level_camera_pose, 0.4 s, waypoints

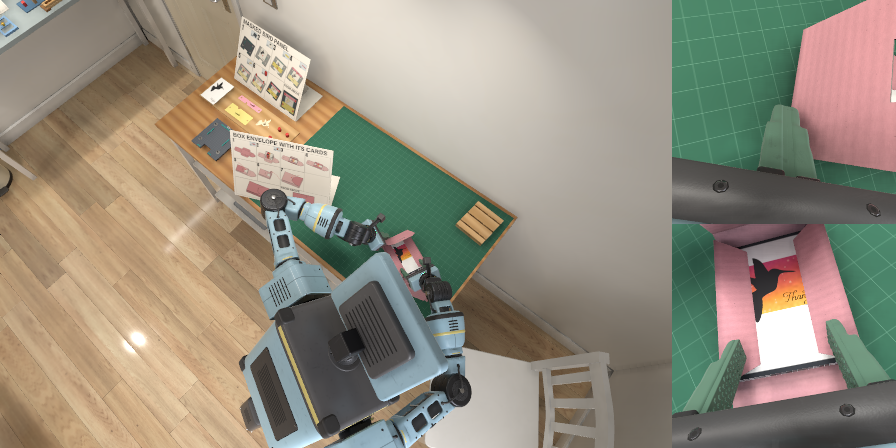R 198 1547 490, -30 70 65, 90 -1 43, 70. L 102 1536 613, 56 79 24, 41 -1 -91, 0. Base. Camera 2399, -6 91 40, 100 6 0
R550887372470570565590499543070 L526884403556579524541499409000 B500500500

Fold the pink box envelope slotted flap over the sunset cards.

R550889372471571564590499543070 L526883404562578510531488406011
